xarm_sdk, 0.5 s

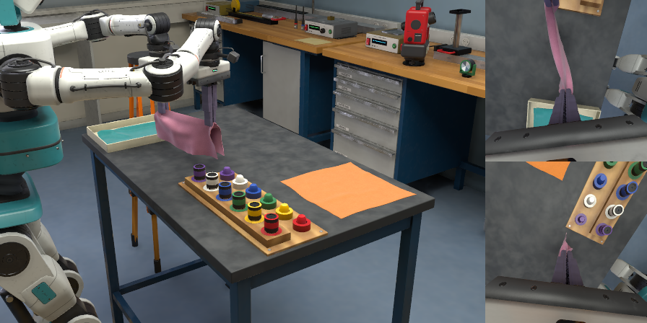R 541 -144 117, -1 0 -100, -93 -37 1, 3. L 467 42 115, 0 -1 -100, -93 -37 0, 3. Base. Camera -68 -1546 628, 42 82 -39, 89 -46 -2
right.set_servo_cartesian([541.3, -143.8, 116.9, 179.5, 0.2, -68.3])
right.set_gripper_position(18)
left.set_servo_cartesian([466.6, 42.4, 115.4, 179.7, -0.3, -68.0])
left.set_gripper_position(18)
base.move(0.0, 0.0, 0.0)

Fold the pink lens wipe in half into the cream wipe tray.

right.set_servo_cartesian([549.9, -156.0, 141.0, 179.5, 0.1, -51.3])
right.set_gripper_position(31)
left.set_servo_cartesian([423.6, -0.1, 140.0, 179.7, 0.3, -51.2])
left.set_gripper_position(37)
